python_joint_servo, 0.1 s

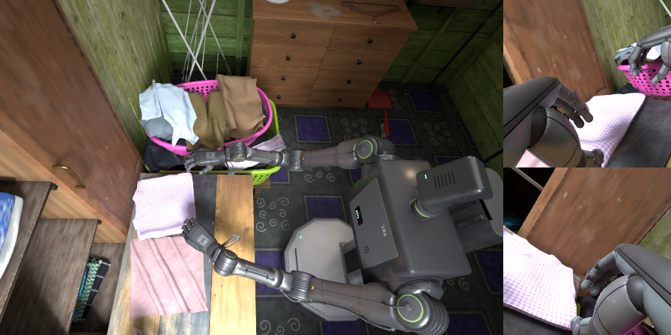R joints 24 24 95 17 -54 9, 788 -361 447, 47 1 -88, 88 3 47, 44, tips 18 25 148, 25 86 149, 5 87 149, -15 87 145, -33 90 130. L joints 35 -11 81 32 -57 -19, 751 -88 448, 21 -52 -83, -76 44 -47, 44, tips 18 -25 148, 25 -87 149, 5 -87 149, -15 -87 145, -33 -90 130. Torso joints 543. Camera 624 276 1616, -8 -49 -87, -100 2 8
right.servo_j([0.427, 0.415, 1.664, 0.295, -0.935, 0.159])
right.gripper.move(0.044)
right.move_thumb(0.018, 0.025, 0.148)
right.move_index(0.025, 0.086, 0.149)
right.move_middle(0.005, 0.087, 0.149)
right.move_ring(-0.015, 0.087, 0.145)
right.move_little(-0.033, 0.090, 0.130)
left.servo_j([0.604, -0.186, 1.421, 0.557, -0.998, -0.329])
left.gripper.move(0.044)
left.move_thumb(0.018, -0.025, 0.148)
left.move_index(0.025, -0.087, 0.149)
left.move_middle(0.005, -0.087, 0.149)
left.move_ring(-0.015, -0.087, 0.145)
left.move_little(-0.033, -0.090, 0.130)
torso.move(0.543)

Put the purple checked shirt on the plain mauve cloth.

right.servo_j([0.433, 0.420, 1.673, 0.298, -0.949, 0.164])
right.move_ring(-0.015, 0.088, 0.145)
left.servo_j([0.608, -0.187, 1.432, 0.551, -1.010, -0.318])
left.move_thumb(0.018, -0.026, 0.148)
left.move_ring(-0.015, -0.088, 0.145)
torso.move(0.521)
